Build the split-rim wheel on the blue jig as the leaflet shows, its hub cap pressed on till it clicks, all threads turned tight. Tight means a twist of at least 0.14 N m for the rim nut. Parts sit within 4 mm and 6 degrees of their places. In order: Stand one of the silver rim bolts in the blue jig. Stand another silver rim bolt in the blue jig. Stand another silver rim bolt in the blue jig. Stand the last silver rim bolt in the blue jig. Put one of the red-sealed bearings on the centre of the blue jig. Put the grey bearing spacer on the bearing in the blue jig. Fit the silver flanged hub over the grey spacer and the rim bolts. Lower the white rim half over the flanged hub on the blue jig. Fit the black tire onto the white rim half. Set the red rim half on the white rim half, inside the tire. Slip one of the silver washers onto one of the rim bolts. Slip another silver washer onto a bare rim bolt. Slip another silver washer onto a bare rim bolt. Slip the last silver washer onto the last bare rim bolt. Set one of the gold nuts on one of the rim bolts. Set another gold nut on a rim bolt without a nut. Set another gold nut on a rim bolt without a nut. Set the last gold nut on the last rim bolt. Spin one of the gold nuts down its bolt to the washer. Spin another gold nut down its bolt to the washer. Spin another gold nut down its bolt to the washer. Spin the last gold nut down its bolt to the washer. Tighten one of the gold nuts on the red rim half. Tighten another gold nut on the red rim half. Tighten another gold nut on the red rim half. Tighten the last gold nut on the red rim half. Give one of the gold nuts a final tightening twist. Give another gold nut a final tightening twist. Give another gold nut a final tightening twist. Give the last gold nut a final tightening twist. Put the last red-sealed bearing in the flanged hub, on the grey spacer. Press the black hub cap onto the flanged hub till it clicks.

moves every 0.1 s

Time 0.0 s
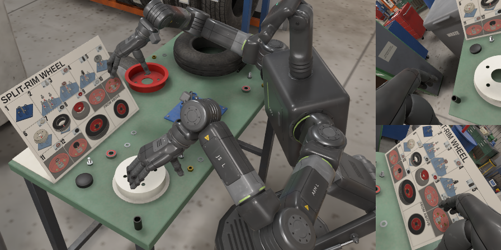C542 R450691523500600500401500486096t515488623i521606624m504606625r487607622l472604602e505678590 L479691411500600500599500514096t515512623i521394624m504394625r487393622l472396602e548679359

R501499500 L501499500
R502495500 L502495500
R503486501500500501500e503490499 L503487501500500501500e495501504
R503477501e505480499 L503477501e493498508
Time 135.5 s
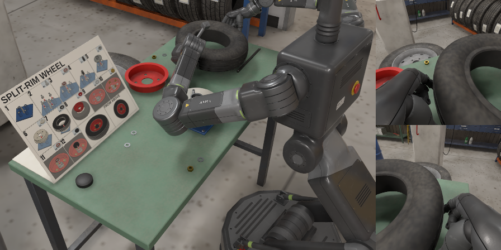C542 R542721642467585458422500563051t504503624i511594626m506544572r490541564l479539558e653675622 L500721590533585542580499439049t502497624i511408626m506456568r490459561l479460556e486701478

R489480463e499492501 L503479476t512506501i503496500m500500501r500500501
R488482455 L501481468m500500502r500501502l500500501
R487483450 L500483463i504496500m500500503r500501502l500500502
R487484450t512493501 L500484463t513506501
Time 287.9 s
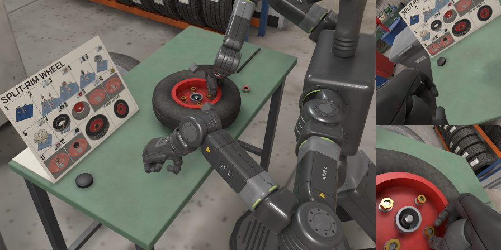C542 R518717531500600500477500597011t512527625i515561625m506544574r490540566l479539560e556632568 L482695419499600500592501462009t518470606i518435608m506457574r490460566l479461559e556667353

R487500500t502503500
R487500496t505506500
R492500489t507508499
R500500484t507510499
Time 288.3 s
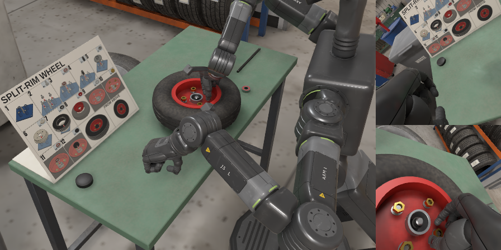C542 R514717529500600500478500597010t514528625i516563625m506544574r490540566l479539560e554633565 L482695419500600500592501462009t518470606i518435608m506457574r490460566l479461559e556667353

R508500488
R513499496t499500500
R515499502t498497500
R516499506i499495499
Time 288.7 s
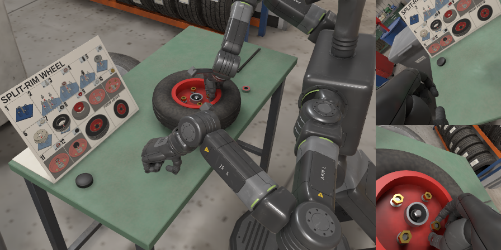C542 R518717527500600500478500597010t516531624i515568626m506544574r490540566l479539560e554632564 L482696419500600500592500462009t518470606i518435608m506457574r490460566l479461559e556667353

R509499512i499493499
R500499518i500493499
R492500514i500498500
R489500506i500501500
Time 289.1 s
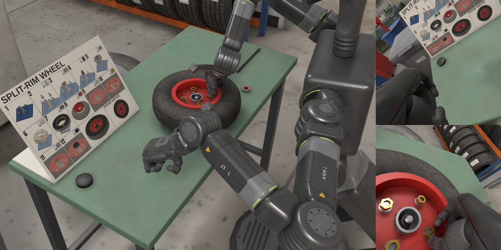C542 R518717532500600500477500597011t512527625i515561625m506544574r490540566l479539560e556632568 L482695419499600500592501462009t518470606i518435608m506457574r490460566l479461559e556667353

R487500499t502503500
R487500496t505505500
R492500489t508508499
R500500484t508510499
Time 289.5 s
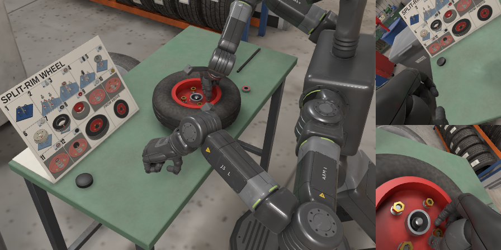C542 R515717528500600500478500597008t515530624i515562625m506544574r490540566l479539560e554633565 L482695419500600500592500462009t518470606i518435608m506457574r490460566l479461559e556667353

R508499487t504507499e497495488
R512499496t499500500e501494496
R515499502t498497500
R516500506t498497500
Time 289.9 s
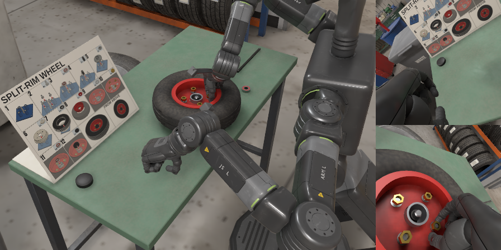C542 R518717527500600500478500597009t516531624i515568626m506544574r490540566l479539560e554632564 L482696419500600500592500462009t518470606i518435608m506457574r490460566l479461559e556666353

R509500512i500493499
R500499518
R493499514
R489499506i500501500
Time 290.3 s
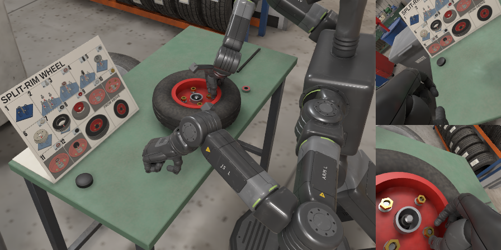C542 R518717532500600500477500597011t512527625i516561625m506544574r490540566l479539560e556632568 L482695419499600500592501462009t518470606i518435608m506457574r490460566l479461559e556666353

R487500499
R486500497t505505500
Rt508508500
R495500501t507510499
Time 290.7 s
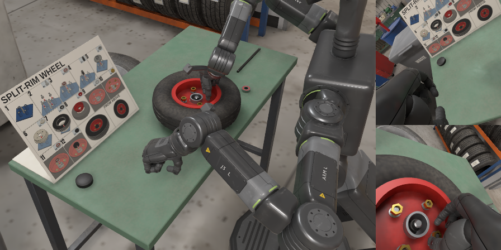C542 R514717530500600500477500597013t514525625i516563625m506544574r490540566l479539560e554633566 L482695418500600500592501462009t518470606i518435608m506457574r490460566l479461559e556666353

Rt504510498
R501499502
Rt500506499
R502499499t498503499
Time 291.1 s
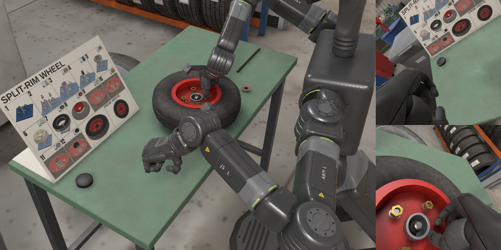C542 R514717531500600500478500597004t519534624i516563625m506544574r490540566l479539560e554633566 L482695419500600500592500462009t518470606i518435608m506457574r490460566l479461559e556666353

R504499491t497501500
R506499483t496500500
R510500487t496498500
R512499496t498496500
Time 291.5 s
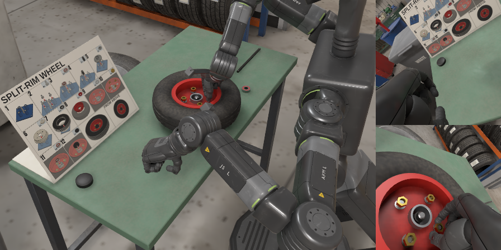C542 R516717526500600500478500597005t516535624i516566626m506544574r490540566l479539560e553633563 L482695419500600500592500462009t518470606i518435608m506457574r490460566l479461559e556666353

R514500503
R514500506t500497501i500494499
R508499512i500493499
R500499517i500493499
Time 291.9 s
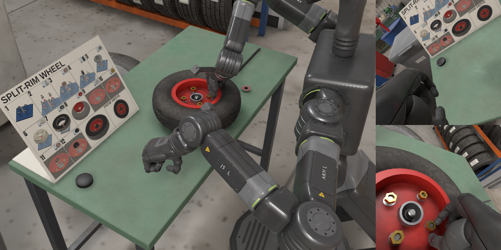C542 R520717529500600500478500597007t515531624i516562626m506544574r490540566l479539560e555632566 L482695419500600500592501462009t518470606i518435608m506457574r490460566l479461559e556666353

R493499514i500498499
R489500506i500501500
R487500500
R487500496t505505499
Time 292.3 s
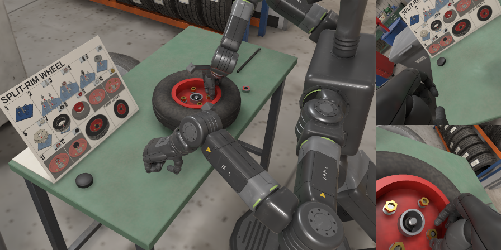C542 R516717531500600500477500597013t509524625i516562625m506544574r490540566l479539560e555633567 L482695419499600500592501462009t518470606i518435608m506457574r490460566l479461559e556666353

R492499489t507507499
R500499484t507509498
R508500488
R512499496t500501500
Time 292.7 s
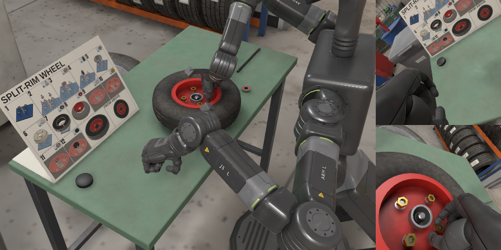C542 R515717526500600500478500597007t517533623i516565626m506544574r490540566l479539560e553633563 L482696419500600500592500462009t518470606i518435608m506457574r490460566l479461559e556666353

R515499502t498498501i499498499
R515500505i499495499
R509500512i500493498
R500499518i500493499
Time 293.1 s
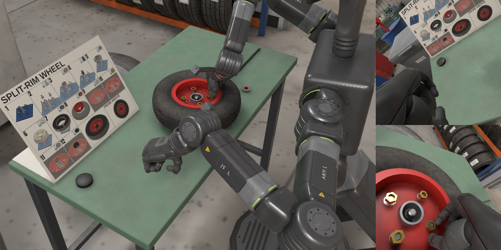C542 R520717529500600500478500597007t515531624i515563625m506544574r490540566l479539560e555632566 L482695419500600500592501462009t518470606i518435608m506457574r490460566l479461559e556666353

R493499515i500498500
R489500506i500501500
R487500499i500502500
R487500495t505505499e495500490
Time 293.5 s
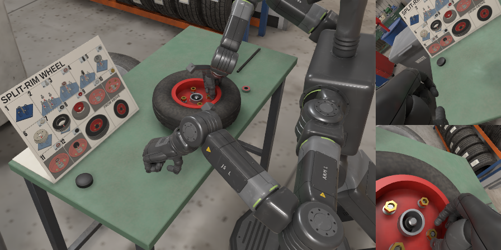C542 R516717531500600500477500597013t509525625i516562625m506544574r490540566l479539560e555633568 L483695419499600500592501462009t518470606i518435608m506457574r490460566l479461559e556666353

R492499489t508507499
R499499484t508509499
R508500488
R512500496t499500500
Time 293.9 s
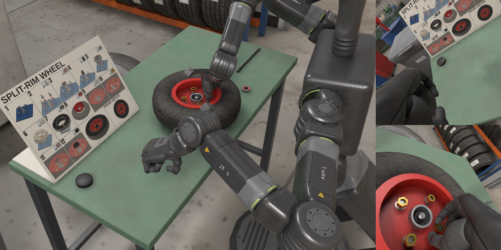C542 R515717526500600500478500597007t517533624i516566626m506544574r490540566l479539560e553633563 L482696419500600500592500462009t518470606i518435608m506457574r490460566l479461559e556666353

R515499502t498498500
R516500505i499494499
R510500512i499493499
R500499518i500494499
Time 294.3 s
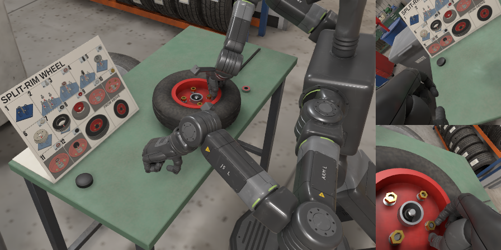C542 R520717528500600500477500597007t516531624i515563625m506544574r490540566l479539560e555632566 L482695419500600500592500461009t518470606i518435608m506457574r490460566l479461559e556666353

R492499514i500498500
R489499506i500501500
R487500500
R487500496t505506500
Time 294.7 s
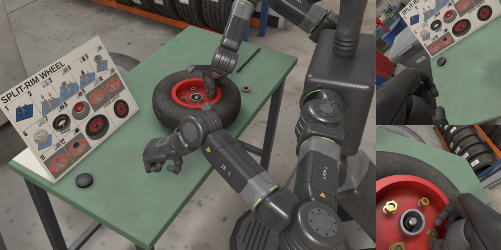C542 R516717531500600500477500597014t509524625i515562625m506544574r490540566l479539560e555633567 L482695419499600500592501462009t518470606i518435608m506457574r490460566l479461559e556666353

R492500489t507508499
R499499484t508510499
R508500488t503505499
R513499496t499500500
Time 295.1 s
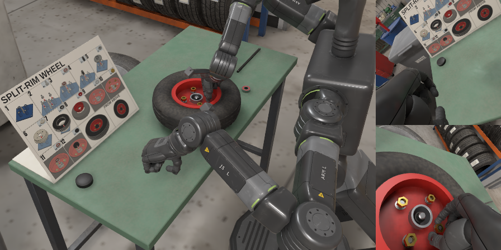C542 R516717526500600500478500597007t517533624i515566626m506544574r490540566l479539560e553633563 L482696419500600500592500462009t518470606i518435608m506457574r490460566l479461559e556666353

R515499502t498498501
R515499506
R510500512t499499500i499493498
R501499518i500493499
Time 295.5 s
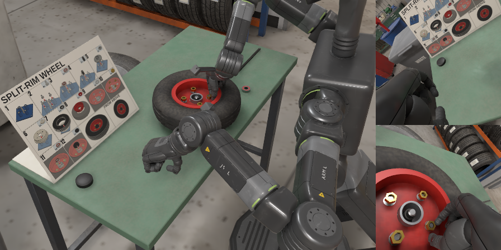C542 R520717529500600500478500597007t515531625i515563625m506544574r490540566l479539560e555632566 L482695419500600500592501462009t518470606i518435608m506457574r490460566l479461559e556666353

R492499514i500498500
R488499506i500501501
R487500500i500502500
R487500496t506507499
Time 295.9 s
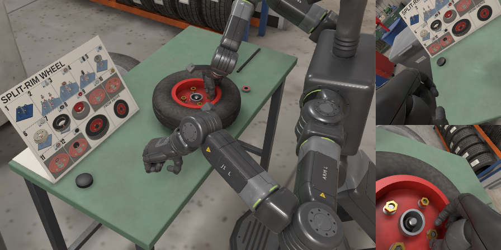C542 R517717531500600500477500597014t510524625i515562626m506544574r490540566l479539560e555633568 L482695419499600500592501462009t518470606i518435608m506457574r490460566l479461559e556666353

R492500489t507509499
R500499484t508510498e494497483
R508500487t503505499e497495488
R512499496t499500500e500497497
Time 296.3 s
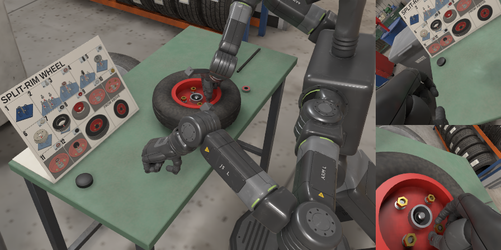C542 R516717526499600500478500597007t517533624i515567626m506544574r490540566l479539560e553632563 L482695419500600500592500462009t518470606i518435608m506457574r490460566l479461559e556666353

R515499502t498498501
R515499506t498498501i500494499
R509500512i500492499
R500499518i500493499
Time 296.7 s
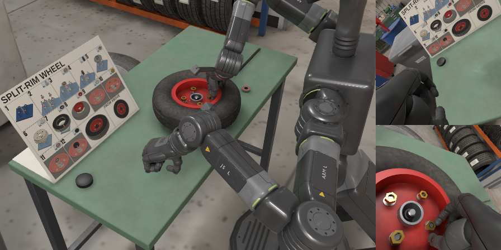C542 R520717529500600500478500597007t515531625i515562625m506544574r490540566l479539560e555632566 L482695419500600500592501462009t518470606i518435608m506457574r490460566l478461559e556666353

R493499514i500499500
R489499506i500502500
R486500500
R486500498t505507498
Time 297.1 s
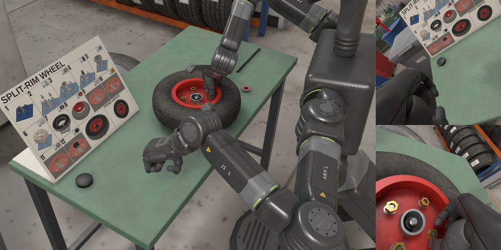C542 R516717531500600500477500597015t510523625i516563625m506544574r490540566l479539560e555632567 L482695419499600500592501462009t518470606i518435608m506457574r490460566l478461559e556666353

Rt507509498
Rt508511498
R499500502t503509498
Rt501508498
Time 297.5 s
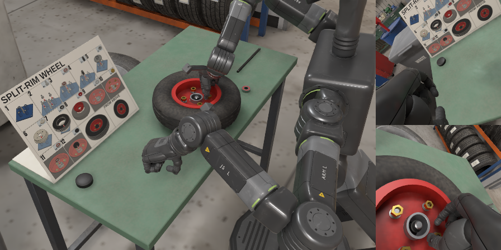C542 R514717530500600500478500597009t518530624i516563625m506544574r490540566l479539560e554633566 L482695419500600500592500462009t518470606i518435608m506457574r490460566l478461559e556666353

Rt499507499
R503499496
R505499486t497501500
R508499484t496498500
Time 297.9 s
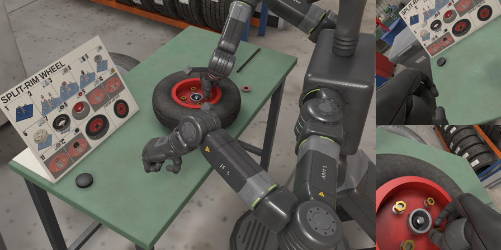C542 R515717527500600500478500597002t517537623i516563625m506544574r490540566l479539560e553633564 L482695419500600500592500461009t518470606i518435608m506457574r490460566l478461559e556666353

R511499491t496496501
R513499500t498495501
R515500504
R512500509t500497501i500493499
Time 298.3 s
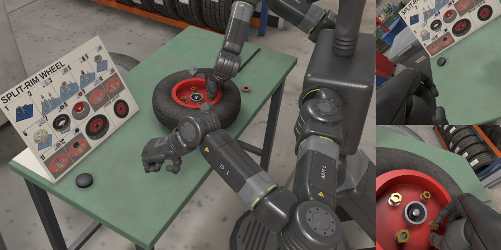C542 R519717527500600500478500597009t515532624i515567626m506544574r490540566l479539560e554632564 L482695419500600500592500462009t518470606i518435608m506457574r490460566l478461559e556666353

R505499516i500492499
R496499517
R490499510i499500500
R487500502i500502500
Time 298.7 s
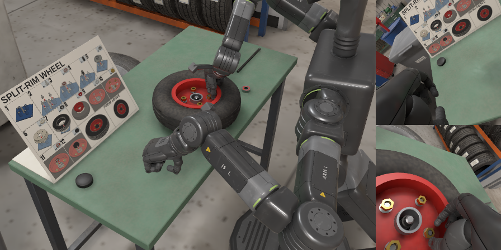C542 R518717531500600500477500597013t511524625i515562625m506544574r490540566l479539560e556632568 L482695419499600500592501462009t518470606i518435608m506457574r490460566l478461559e556666353

R486500498t504506499
R489500493t506508498i500501500
R496499486t507510498
R504499485t505510498
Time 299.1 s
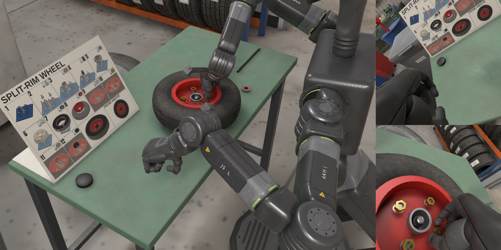C542 R515717528500600500478500597008t516531624i515563625m506544574r490540566l479539560e553633565 L482695419500600500592500462009t518470606i518435608m506457574r490460566l478461559e556666353

R511499492t500501500
R514499500t498498501
R516500503t498497501i500495499
R512499508i500493499e505495505
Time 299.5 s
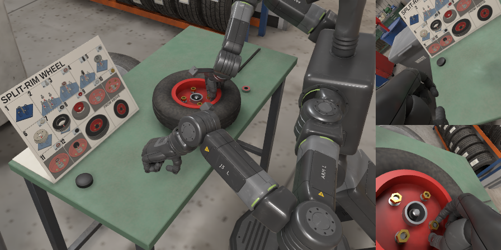C542 R518717527499600500478500597010t516531624i515569626m506544574r490540566l479539560e554633565 L482695419500600500592500462009t518470606i518435608m506457574r490460566l478461559e556666353

R505499516i500492498
R496499518
R490500510i500501500
R487500502
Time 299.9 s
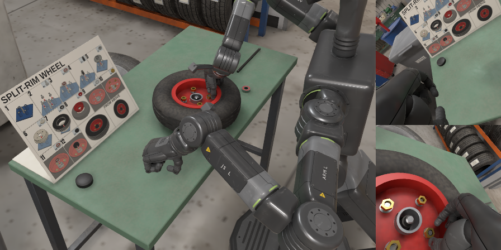C542 R518717531500600500477500597012t512525625i516561625m506544574r490540566l479539560e556632568 L482695419499600500592501462009t518470606i518435608m506457574r490460566l478461559e556666353

R486500498
R490500493t505508499
R497499486t506510498
R505499485t505510498
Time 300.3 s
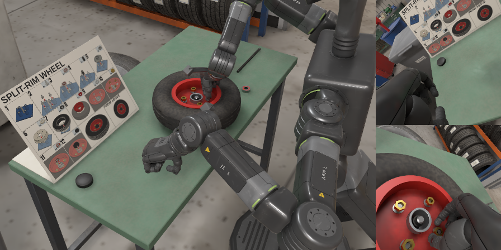C542 R515717527500600500478500597006t516532624i515563625m506544574r490540566l479539560e554633564 L482695419500600500592500462009t518470606i518435608m506457574r490460566l478461559e556666353

R510499492t501501500
R513500500t499498501
R515500503i500495499
R512499508i500494499
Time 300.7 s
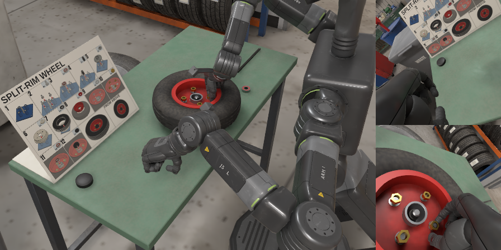C542 R519717527500600500478500597009t516531625i515567626m506544574r490540566l479539560e554632564 L482695419500600500592500462009t518470606i518435608m506457574r490460566l478461559e556666353

R505499516t499499500i500492499
R496499517
R491500509i499500500
R488500502i500502500
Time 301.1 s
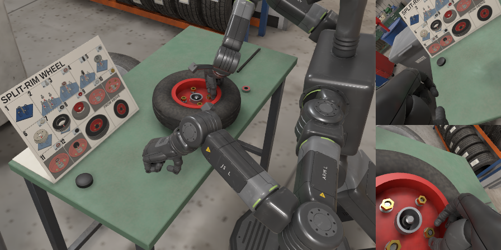C542 R518717531500600500477500597013t511525625i515562625m506544574r490540566l479539560e556632568 L482695419499600500592501462009t518470606i518435608m506457574r490460566l478461559e556666353

R486500499t503506499
R489500493t505508499
R496499486t507510498
R504499485t505510498
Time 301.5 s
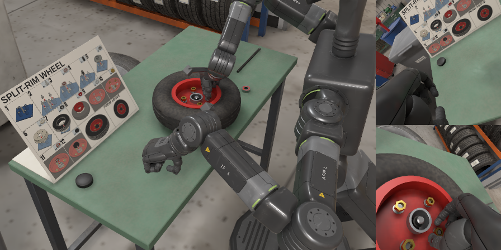C542 R515717527500600500478500597006t516532624i516563625m506544574r490540566l479539560e553633565 L482695419500600500592500462009t518470606i518435608m506457574r490460566l478461559e556666353

R511499492t501502500
R514500500t499498501
R516500503t498497501
R512499508i500494499
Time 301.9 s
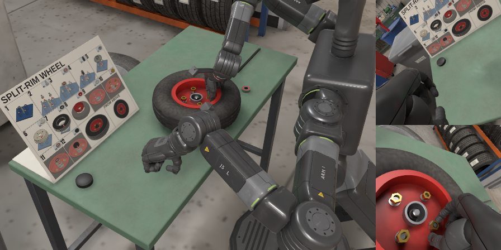C542 R518717527499600500478500597010t516531624i515569626m506544574r490540566l479539560e554633565 L482695419500600500592500462009t518470606i518435608m506457574r490460566l478461559e556666353

R505499516i500492499
R496500518i500495499e506497509
R491500510i500499500e501499501
R491499500i500502500
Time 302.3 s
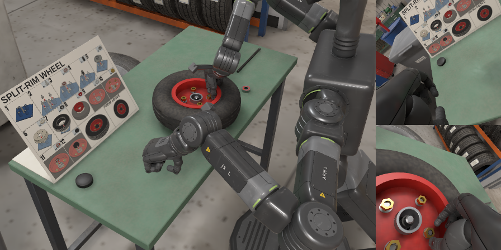C542 R518717531500600500477500597012t510525625i515561625m506544574r490540566l479539560e556632568 L482695419499600500592501462009t518470606i518435608m506457574r490460566l479461559e556666353

R495499493t504506499
R499500492t506507499
Rt505506498
Rt503505499
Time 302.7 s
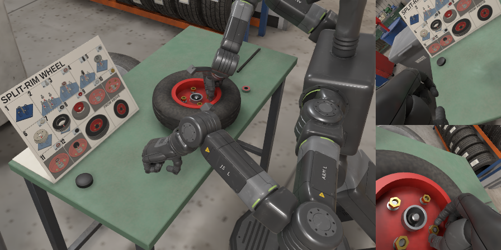C542 R517717529500600500478500597008t516531624i516563625m506544574r490540566l479539560e554632566 L482695419500600500592500462009t518470606i518435608m506457574r490460566l479461559e556666353

hold
hold
R491487499
R480476497
R465478493t500502500
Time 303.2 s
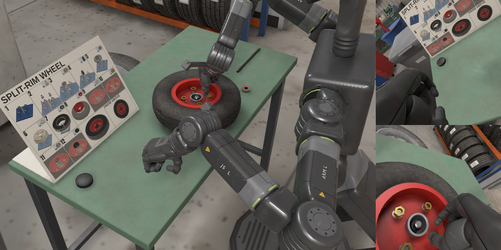C542 R512711528500600500478500597005t517533624i516563625m506544574r490540566l479539560e555631565 L482695419500600500592501462009t518470606i518435608m506457574r490460566l479461559e556666353

R455489490500501500500t499498500
R456500490
R466507492t499497500e485524485
R481507497e490520494
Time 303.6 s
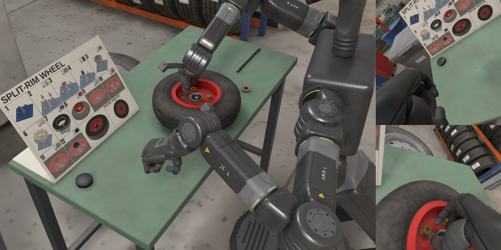C542 R496711524500600500479500598007t516531624i516563625m506544574r490540566l479539560e549636557 L482696418500600500592500462009t518470606i518435608m506457574r490460566l479461559e556666353

Re496509498
hold
hold
hold
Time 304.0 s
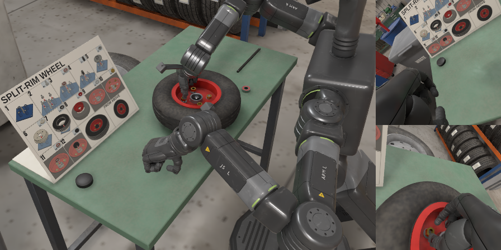C542 R495712524500600500479500598008t516530624i516563625m506544574r490540566l479539560e548639557 L482695419500600500592500462009t518470606i518435608m506457574r490460566l479461559e556667353

R501508499e496512501
R501515498500500501500e493521503
R502513499
hold
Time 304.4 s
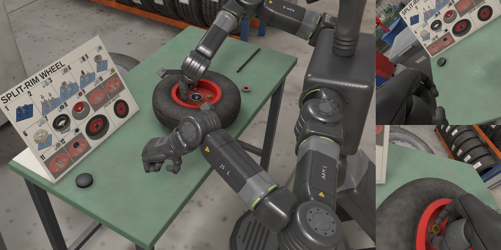C542 R495716523499600500479500598008t516530624i516563625m506544574r490540566l479539560e547644558 L482695419499600500592501462009t518470606i518435608m506457574r490460566l479461559e556666353

hold
hold
hold
R496499494e497507495
R494499489e494516493
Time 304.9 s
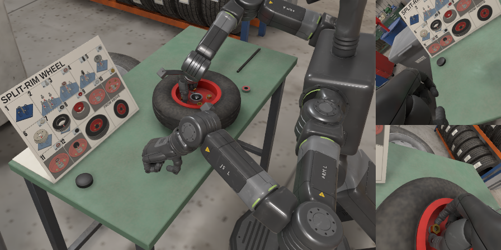C542 R494716522499600500479500598009t516530624i515564625m506544574r490540566l479539560e546645557 L482695419500600500592500462009t518470606i518435608m506457574r490460566l479461559e556666353

R500500492e495514496
R509499497i500496499e499507503
R514499502i500494499e502503509
R516499505i500492499
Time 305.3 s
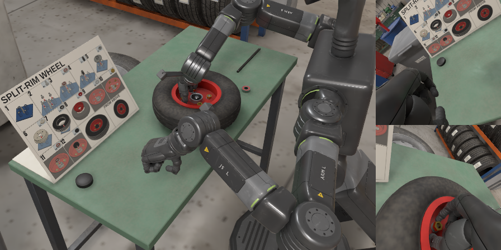C542 R495716521499600500479500598011t515530624i515569626m506544574r490540566l479539560e546649558 L482696419500600500592500462009t518470606i518435608m506457574r490460566l479461559e556667353

R510500512i500490498
R501499518i501491498
R493500515i500496499
R489499506i500502500
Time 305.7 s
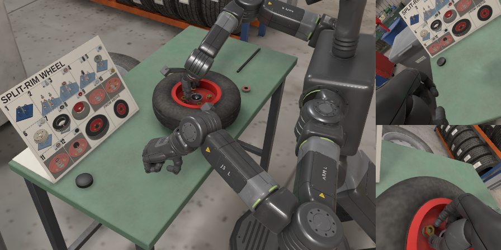C542 R496716526499600500478500598009t514528624i516559624m506544574r490540566l479539560e547649563 L482695419499600500592501462009t518470606i518435608m506457574r490460566l479461559e556667353

R487499499t501503500i499504501
R487500495t505505500e495510491
R492500489t507507500e493516489
R501500484t506509499i500501500e494516490
